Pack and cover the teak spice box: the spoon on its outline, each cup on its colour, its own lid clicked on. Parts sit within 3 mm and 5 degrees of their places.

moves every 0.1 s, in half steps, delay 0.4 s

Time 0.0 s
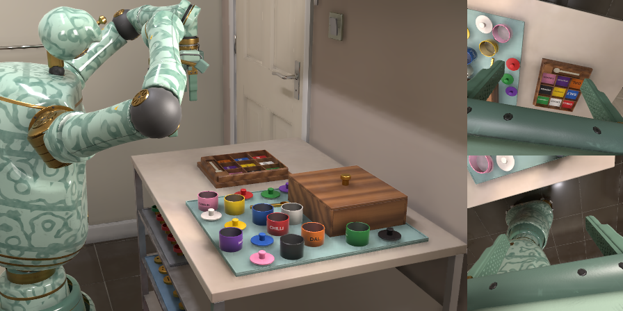C519 R460592579499600500530501405110e463565513 L466593663500600500469500595110e417548715

hold
B501499498
B503497492
R500500498 L500500498 B505495483
B508492474
B511488467
B514486460
B516483452
L500498500 B517481446
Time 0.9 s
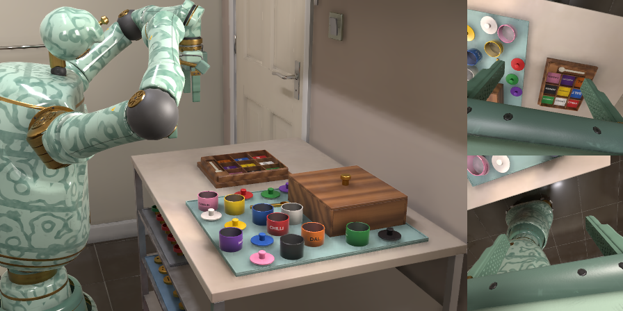C519 R461592573499600500526500403110e461566506 L471593657500600500474500597110e425548711

B519479441
B520478437
B522477433
B522476430
B523474428
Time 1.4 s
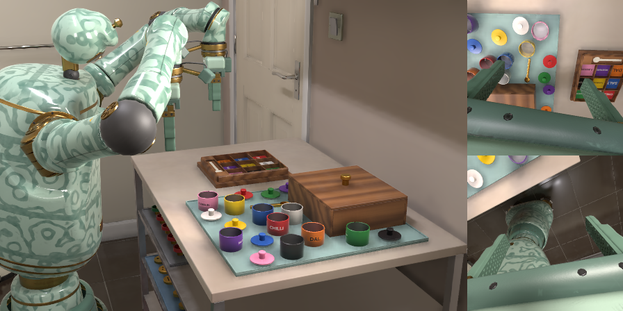C519 R464592544500600501505501400110e452566483 L492593625500600500495500600110e453548690

B523474428
B523475429
B522475429
B522476432
B521477435
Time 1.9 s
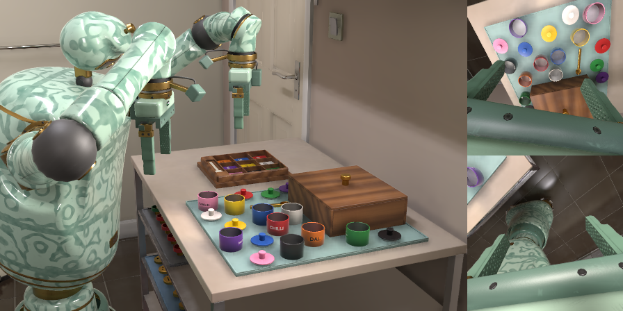C519 R459592509500600501479501402110e431566453 L507593579500600500521500598110e487548653

B519479440
B517481446
B516483452
B514485458
B512488465
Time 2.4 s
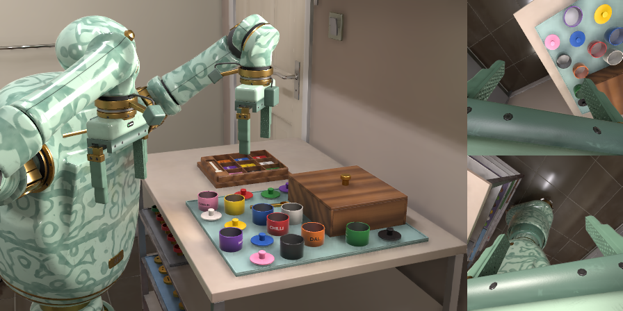C519 R448593481500600501457501410110e405566431 L510593539500600500542500591110e509548610

B509491473
B506494481
B503497489
hold
hold
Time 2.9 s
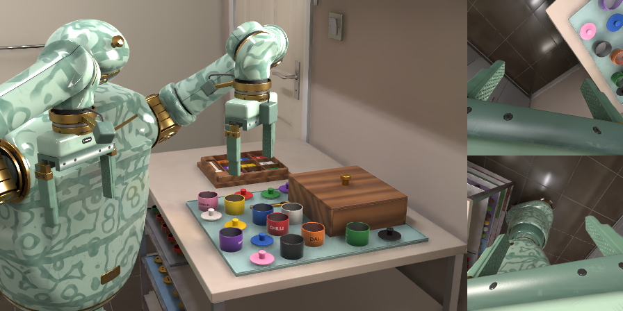C519 R436593464500600501444501417110e387566421 L507593512500600500555499583110e516548583

hold
hold
hold
R498496500 L498496500
R499488502e495486503 L499486502e491482504
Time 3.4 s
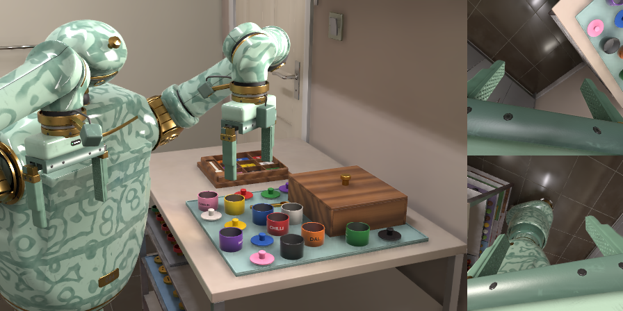C519 R435592463500600501443501418110e384566420 L506593509500600500557500582110e517548580

R497476503e491472506 L497474503e485464506
R495462503500500498500e488460509 L495462503e481452507
R497454503e486450512 L497454503500500498500e479448505
R498448500e489446513 L498446500e476446504
R500448500e491448513 L500448500e480450503
R498452500e491448513 L498452500e482452502
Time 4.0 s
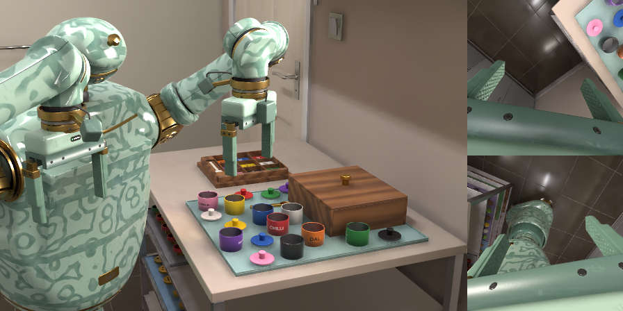C519 R435589463500600501443501418110e383560422 L506588509500600500557500582110e514541581

R499456502e490452511 L498456500e486456501
R500456502e492452510 L500458500e486456501
R500458500e492452510 L500458500e486458501
R500462500e492456508 L500460500e488460503
R500458500e494454510 L500458500e488460501
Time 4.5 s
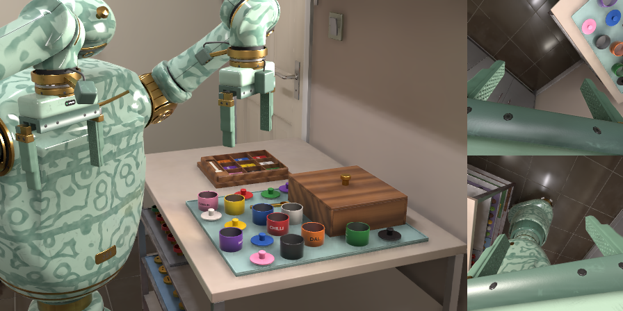C519 R434575463500600501443501418110e380546425 L506575510501600500557499582110e509527581

R500460500e494456508 L500460500e490460500
R500458500e494454508 L500460500e490460500
R500456500e494452508 L500458500e490458500
R500456500e494452510 L500456500e490458500
R500460500e494454508 L500458500e490460500
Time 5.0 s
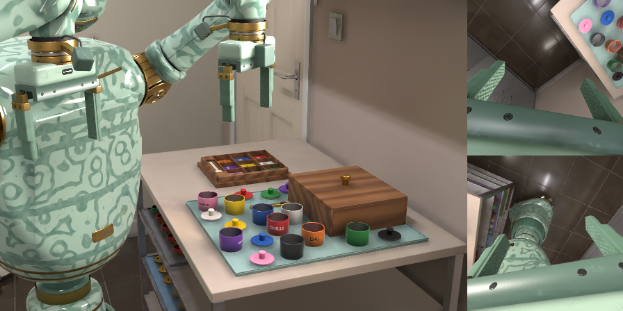C519 R434563463501600501443501418110e378533427 L506563510501600500557499582110e505516581

R500462500e496456507 L500462500e492462500
R500466500e495458505 L500468500500500502500e494464499
R500476500e497466503 L500476500e498472500
R500488500500500502500e499482502 L500488500e500486500
hold
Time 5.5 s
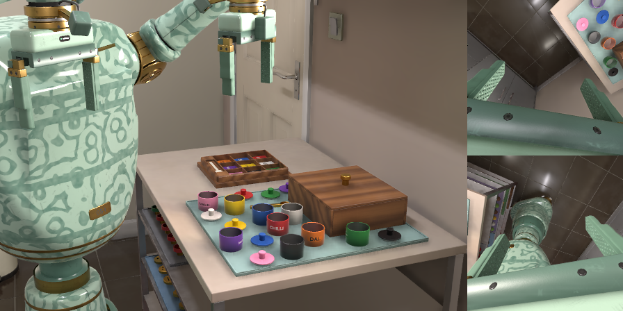C519 R435552463501600501443501418110e376521429 L506552509501600500557499582110e503505581

L502500500
hold
hold
hold
hold
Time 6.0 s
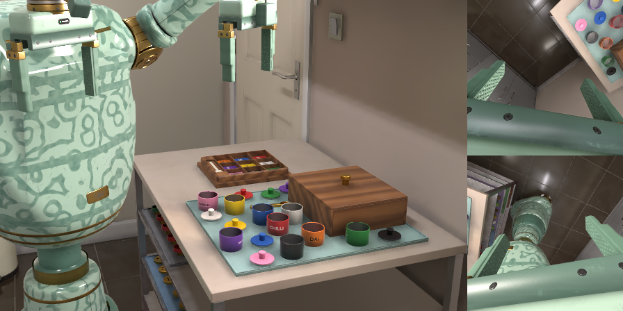C519 R435549463500600501443501418110e375516430 L506549509500600501557500582110e502501581

L502506501499500502500
L505516503498500507500e518522506
L510526506497502511500e527536510
L515534511495502514500e534548514
L520544514496500515500e539560524
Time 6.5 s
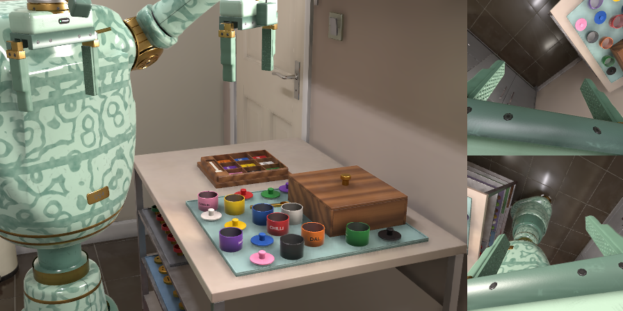C519 R435548463500600501443501418110e375516430 L506549509500600500557500582110e503502581

L525552519494498518500e541570525
L531562525493496520500e543586533
L537570534493492520500e539594544
Re498498500 L544580545493488520500e533602552
L546586555495486520500e524608558
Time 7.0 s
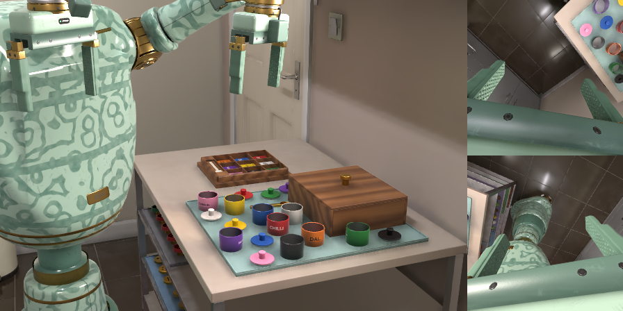C519 R435548463500600501443501418110e375516430 L511560512486599496557511582110e512516586

L547590567496482517500e514608567
L550594580497478515500e502598578
L550596595500476510500e492590584
L546596606506474507500e482580587
L540592616509474504500e474568587
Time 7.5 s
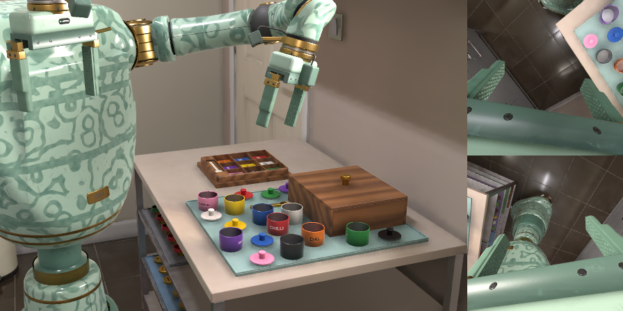C519 R435548463500600501443501418110e375516430 L521580523470595488545525586110e520544600

L536584623513474501500e467554586
L531574626516476498500e464538581
L524562624518478498500e464526573
L518550617517482496500e466516564
L514538608519484495500e470508555
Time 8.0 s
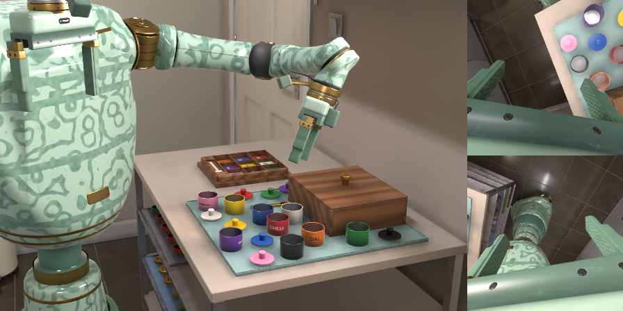C519 R435548463500600501443501418110e375516430 L534606552467593484522524595110e515564624

L511528594517488496500e474500545
L508518576516490496500e478498536
L505512556511494495500e484496527
L501506537508496498500e490496517
L500502518506498499500
